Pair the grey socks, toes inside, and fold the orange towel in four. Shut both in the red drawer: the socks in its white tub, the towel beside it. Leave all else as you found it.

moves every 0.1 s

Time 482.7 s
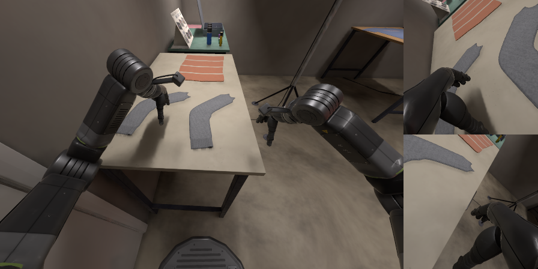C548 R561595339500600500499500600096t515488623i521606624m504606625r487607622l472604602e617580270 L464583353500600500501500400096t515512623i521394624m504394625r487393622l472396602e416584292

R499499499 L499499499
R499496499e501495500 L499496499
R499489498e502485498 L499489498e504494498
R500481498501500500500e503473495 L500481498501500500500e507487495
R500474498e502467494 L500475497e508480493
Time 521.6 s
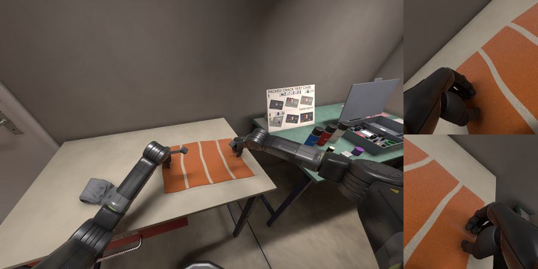C539 R549639380499600503481497598019t515529625i521563625m504563625r487562622l473564609e604576296 L458638363500600503520503402023t514474625i521436625m504437625r487437622l473434610e420620277

Rt500505500i500495500m500495500r500495500l500494500 Lt501495500i500504500m500505500r500505500l500506500
Rt500506500i500495500m500495500r500495500l500494500 Lt501494500i500504500m500505500r500505500l500505500
Rt500506500i500495500m500495500r500495500l500494500 Lt500494500i500504500m500505500r500505500l500506500
Rt500506500i500494500m500495500r500494500l500494500 Lt500493500i500504500m500505500r500505500l500506500
Rt500506500i500494500m500494500r500494500l500494500 Lt500493499i500504500m500505500r500505500l500506500
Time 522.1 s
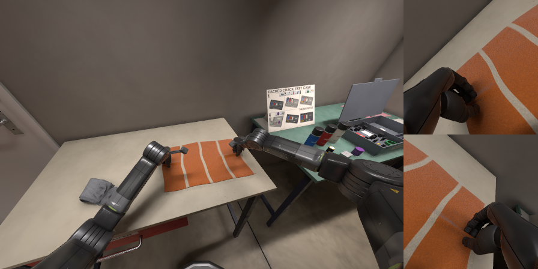C539 R549638380499600503480497598005t515536625i521556626m504556626r487554622l472554610e604576296 L458638363500600503520503402010t515468625i521442625m504445625r487445622l473443610e420620277

Rt500507499i500494499m500494499r500494500l500494500 Lt500493499i500504500m500505500r500505500l500506500
Rt500509499i500493499m500494499r500494500 Lt500493499i500505500m500505500r500505500l500506500
Rt500504499i500492499m500494500 Lm500506500r500505500l500505499
Ri499497499m500494500 Lt500498499i500505500m500504499r500504500
Rt501515495i499492497m500497498 Li501506499m500500499l500502500
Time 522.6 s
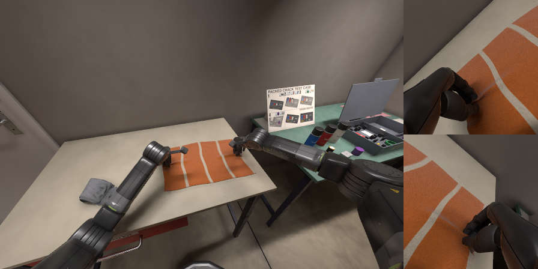C539 R549638380499600503480497598001t515536626i521553626m504550627r487547622l472549610e604576296 L458638363500600503520503402004t515467625i521447626m504449626r487452622l473451609e420620277

Rt503531487i498484493m500493495 Li501506499
Rt505545476i497476488m501489492 Lt501488497i500504498m500504499
Rt506546473i496474487m501487492 Lt503472490i498512495m501508497
Lt505459480i497519490m501512494
Lt506458476i498523488m501513493
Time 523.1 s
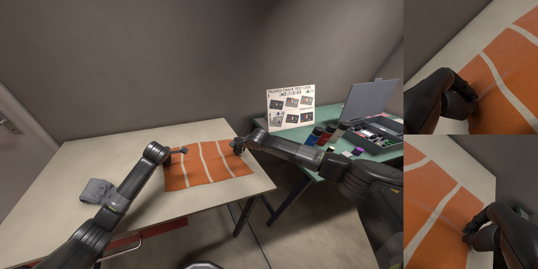C539 R549638380499600503480497598000t517540625i522552626m508552626r487547622l472549610e604576296 L458638363500600503520503402000t515462624i522448626m503451625r487453622l472451609e420620277

Lt506458476
Li497524488
hold
hold
hold
Lm498513493
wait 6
R500500499 L499501499
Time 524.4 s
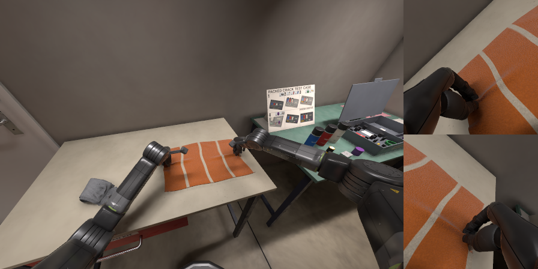C539 R549638380499600503481497598000t517540625i523552626m508552626r487547622l472549610e604576296 L458638363500600503520503402000t516462624i522448626m506450626r487453622l472451609e420620277

R500491499 L499492499
R500480500 L499481499500500501500
R500466502502500500500m497486492 L499467502502500501500
R499458504504500500500 L498458504503500501500
R497454506505500501500 L497454506505500501500
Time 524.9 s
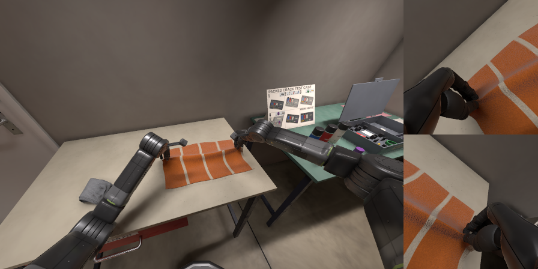C539 R549625382499600506481494598000t516541625i522553626m502550625r487547622l472549610e606572295 L457625364499600506520506402000t516462624i522448626m506450626r487453622l472451609e421617281

R497454508506500501500t506544474 L497454508506500501500e498483518
R496453509506500501500 L496454509506500501500
R497455508506500501500 L496455509506500501500
R497462507505499501500i496473486 L497462507505500501500
R498471505504500501500 L498471505504500501500
